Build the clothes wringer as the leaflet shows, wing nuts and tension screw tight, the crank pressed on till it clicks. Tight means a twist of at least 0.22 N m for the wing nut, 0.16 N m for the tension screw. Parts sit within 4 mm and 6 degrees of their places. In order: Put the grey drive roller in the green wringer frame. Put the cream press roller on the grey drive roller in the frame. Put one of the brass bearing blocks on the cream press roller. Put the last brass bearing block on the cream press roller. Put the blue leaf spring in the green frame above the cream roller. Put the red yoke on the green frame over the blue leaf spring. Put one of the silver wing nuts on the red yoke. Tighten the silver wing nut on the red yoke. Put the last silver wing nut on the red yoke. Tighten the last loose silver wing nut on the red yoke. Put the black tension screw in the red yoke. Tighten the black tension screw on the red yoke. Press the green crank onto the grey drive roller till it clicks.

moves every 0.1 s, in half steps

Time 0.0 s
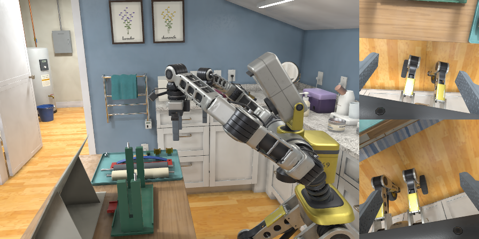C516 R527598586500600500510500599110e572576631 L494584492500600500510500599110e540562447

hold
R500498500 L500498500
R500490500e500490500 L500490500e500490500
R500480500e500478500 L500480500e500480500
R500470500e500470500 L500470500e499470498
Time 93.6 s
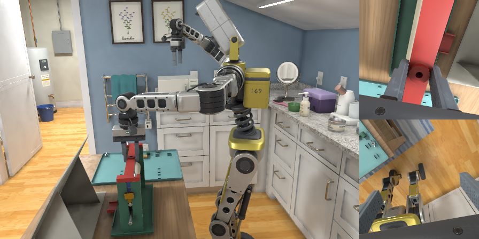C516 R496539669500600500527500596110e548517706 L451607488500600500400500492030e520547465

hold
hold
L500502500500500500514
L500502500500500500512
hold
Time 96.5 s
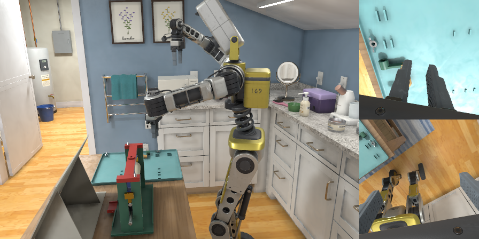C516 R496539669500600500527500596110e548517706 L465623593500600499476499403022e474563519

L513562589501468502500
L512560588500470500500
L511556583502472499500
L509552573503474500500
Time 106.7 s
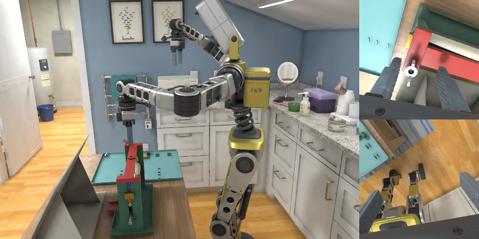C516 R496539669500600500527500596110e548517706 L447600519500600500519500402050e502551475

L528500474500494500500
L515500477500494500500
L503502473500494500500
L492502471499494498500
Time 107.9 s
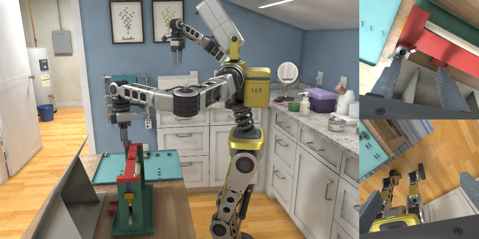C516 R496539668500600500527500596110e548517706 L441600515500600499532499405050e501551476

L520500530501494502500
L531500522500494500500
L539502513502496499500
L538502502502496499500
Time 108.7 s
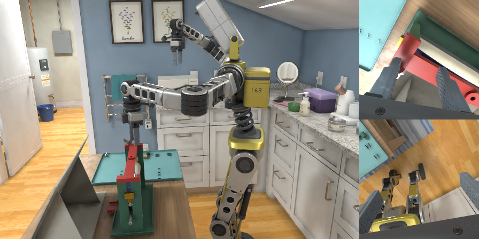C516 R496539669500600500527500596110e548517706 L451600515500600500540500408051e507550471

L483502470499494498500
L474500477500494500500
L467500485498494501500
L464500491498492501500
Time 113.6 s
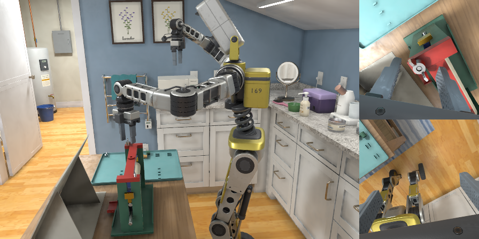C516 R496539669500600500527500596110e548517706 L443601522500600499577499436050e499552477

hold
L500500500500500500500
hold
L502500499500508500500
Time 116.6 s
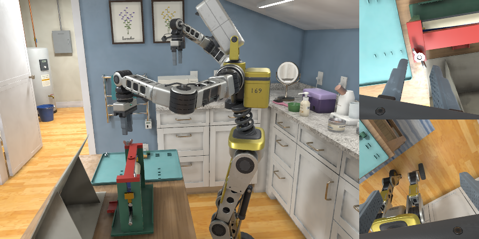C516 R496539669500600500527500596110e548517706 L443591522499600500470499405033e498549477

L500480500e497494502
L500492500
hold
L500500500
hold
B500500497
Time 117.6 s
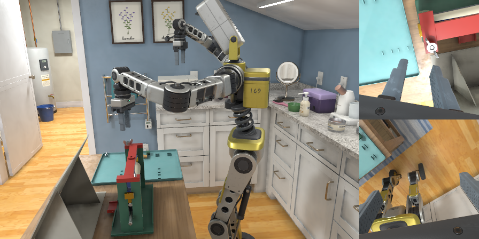C516 R501539673500600500533500595110e555517707 L439589530500600500464500407033e491548482

R501500502 B500500447
R501500502 B500500440
L498500501 B500500434
B500500429
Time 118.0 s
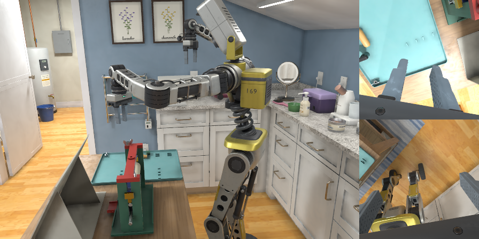C516 R518539685500600500549500587110e578517708 L431589555500600500448500415033e474548499

B500500425
B500500424
B500500424
B500500426
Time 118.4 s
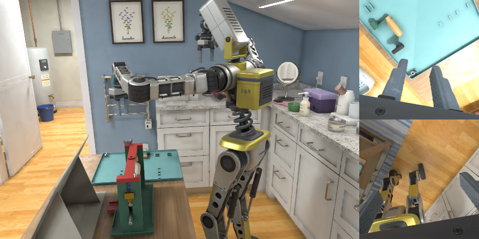C516 R543539694500600500568500573110e606517703 L428589589500600500429499429033e456548524

B500500429
B500500434
B500500441
B500500450
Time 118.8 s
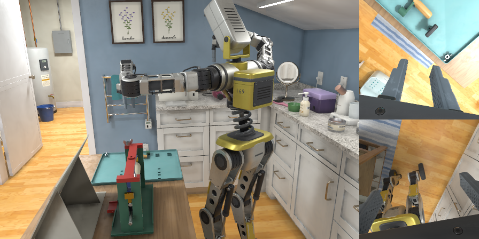C516 R566539698500600500582500558110e630517694 L432589618500600500416499445033e446548549

B500500459
L500500497 B500500469
B500500479
R497500500 L499500498 B500500491
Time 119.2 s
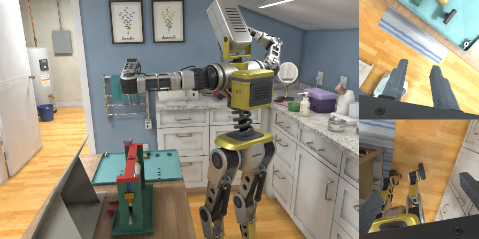C516 R577539698500600500587500549110e640517687 L436589632499600500411499454033e443548562

L499500498
hold
hold
hold
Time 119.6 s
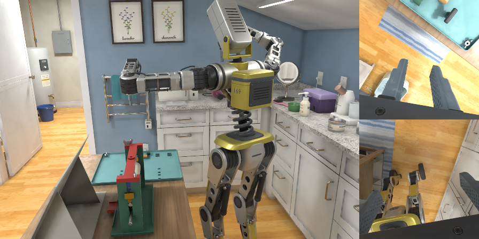C516 R577539698500600500587500549110e640517687 L436589632499600500411499454033e443548562

L492510496500502500500
L483522490500506500503
L469540481500510500500
L457556472500512500493
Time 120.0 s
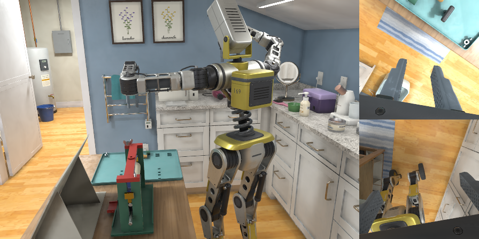C516 R577539698500600500587500549110e640517687 L432594630499600500409499458036e443549560

L448566466500516500500
L444572467500518500500
L444574467500518500500
L443572465500516500497
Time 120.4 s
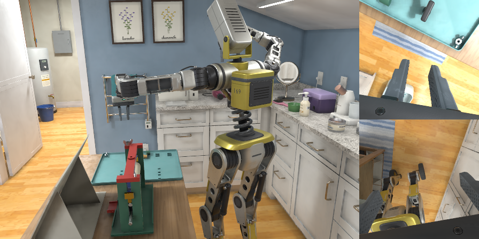C516 R577539698500600500587500549110e640517687 L420610623500600500404500471029e444552555

L443572465500516500500
L444574464501518502500
L444572467501518502500
L444570467500518500496
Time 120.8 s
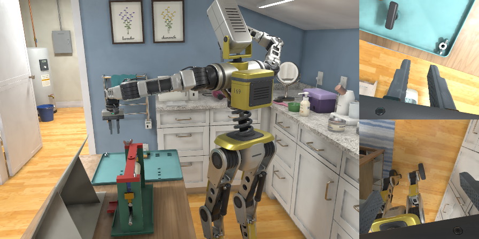C516 R577539698500600500587500549110e640517687 L407626615500600500401500483026e444555555

L448568469500516500500
L453562472501514502500
L465544479501512502500
L479526485
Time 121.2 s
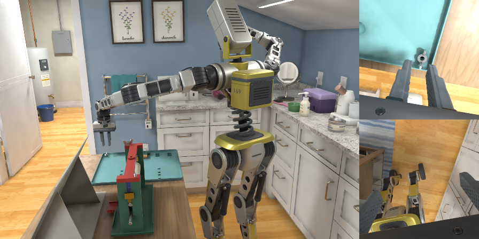C516 R577539698500600500587500549110e640517687 L397639608500600500400500494022e444560560

L491512494500502500500
hold
hold
hold
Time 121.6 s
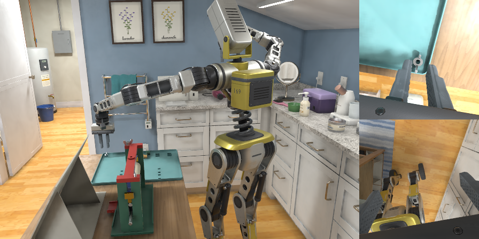C516 R577539698500600500587500549110e640517687 L396641608500600500400500495022e444561560

L498516501500500500493
L498534501500500500492
L500544500
L500542500
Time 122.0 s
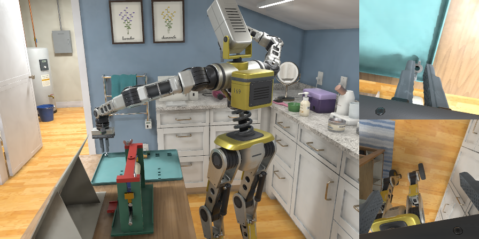C516 R577539698500600500587500549110e640517687 L396648608501600500400501495014e445564563

L500532500
L500520500
L498510501
hold
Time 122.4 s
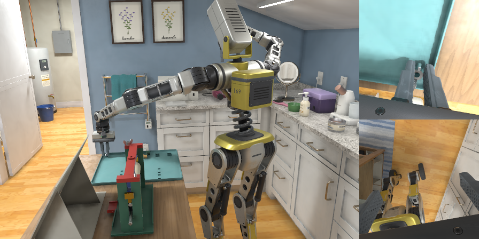C516 R577539698500600500587500549110e640517687 L395652608500600500400500495014e445567565

hold
L501498502501502502486
hold
L500500497
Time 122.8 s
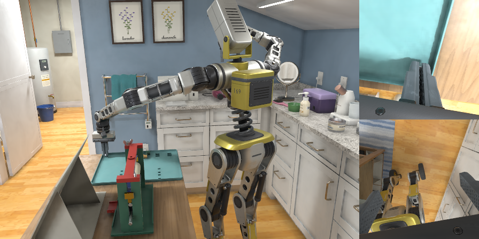C516 R577539698500600500587500549110e640517687 L396652608500600500400500496003e445567565

hold
L500498500
L500488500
L500472500
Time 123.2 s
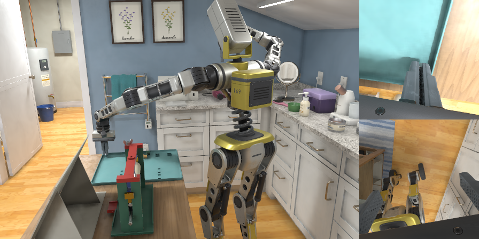C516 R577539698500600500587500549110e640517687 L396650608500600500400500496003e445566564

L500446500
L500426500
L500416500
L501414502
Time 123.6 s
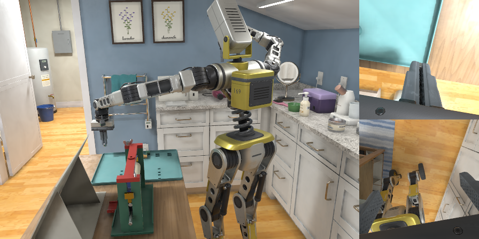C516 R577539698500600500587500549110e640517687 L396634608499600500400499496003e444559558

L501414502
L500414500
L499412498
L500412500
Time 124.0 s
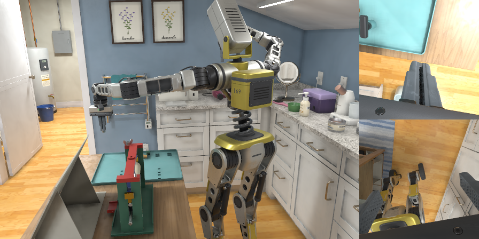C516 R577539698500600500587500549110e640517687 L396614608499600501400499496003e444553554

L501414502
L501414502e495476504
L500414500
L500412500
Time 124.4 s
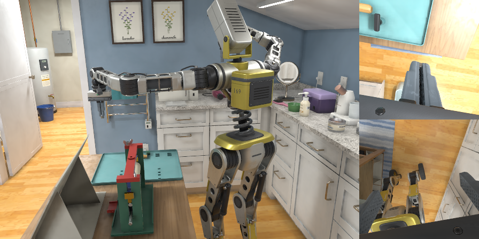C516 R577539698500600500587500549110e640517687 L396594608499600500400499496003e444549554

L500414500
L500418500
L500434500
L500456500
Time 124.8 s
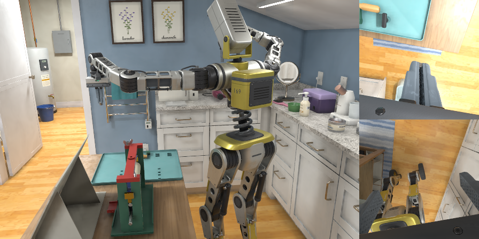C516 R577539698500600500587500549110e640517687 L396578608500600501400500496003e443545557

L500478503
hold
hold
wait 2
B500500501
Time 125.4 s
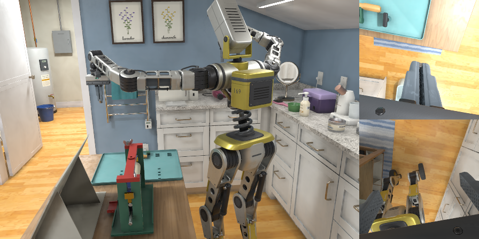C516 R577539698500600500587500549110e640517687 L396576608500600500400500496003e443544558

B500500508
B499500520
L499500496500498500500 B498500533
B497500546
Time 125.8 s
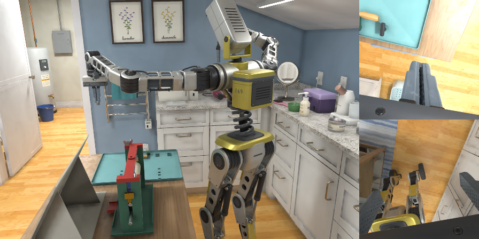C516 R569539698500600500583500555110e635517691 L395576594500600500401500488003e445544551

R497500500 B496500557
R497500500 L499500498 B496500564
B496500569
B495499572
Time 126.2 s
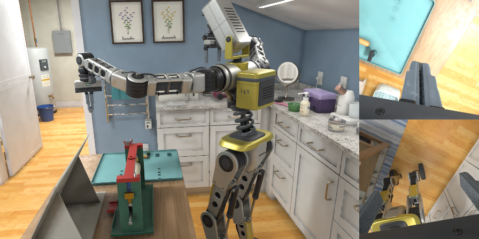C516 R547539693500600500570500571110e614517699 L398576556500600500405500468003e455544525

L502500499 B495499572
B496500568
R500500500 B497500561
B497500552
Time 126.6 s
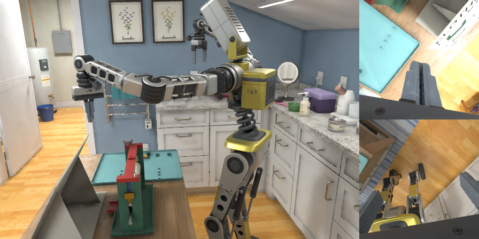C516 R527539684500600500555500584110e590517704 L409577520500600500414500449003e472544500

L500500503 B497500542
L500498503 B498500530
R501500502 B499500516
R502500503 L498500504
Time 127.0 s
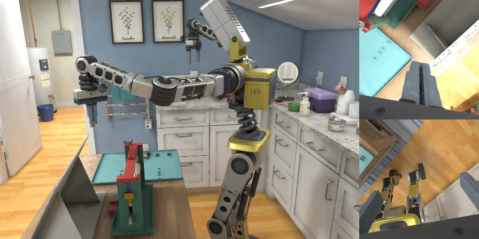C516 R520539680500600500548500588110e579517705 L415576507500600500418500443003e481544491

hold
hold
L500500500
hold
hold
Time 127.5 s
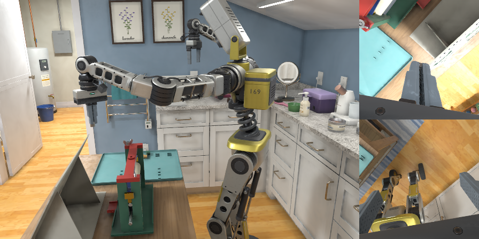C516 R520539680500600500548500588110e580517705 L414577508500600500418500443003e481544491

L509504489
L522508472
L539514452
L555522436
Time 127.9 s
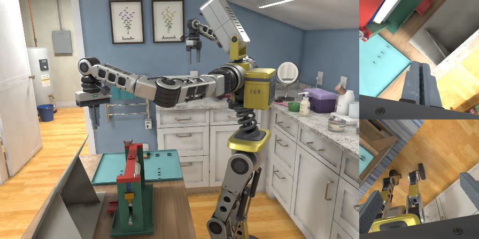C516 R520539680500600500548500588110e580517705 L419578502499600500418499443003e486545485

L562524425
L564524421
L564526421
L564526421
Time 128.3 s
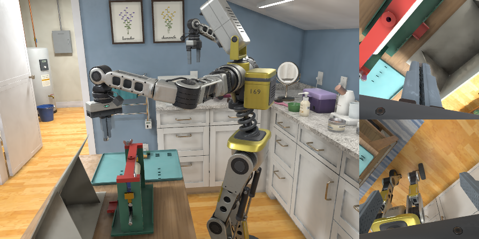C516 R520539680500600500548500588110e580517705 L433584485499600500418499443003e503544473

L562524423
L565524423e567496473
L565524423
L562524423
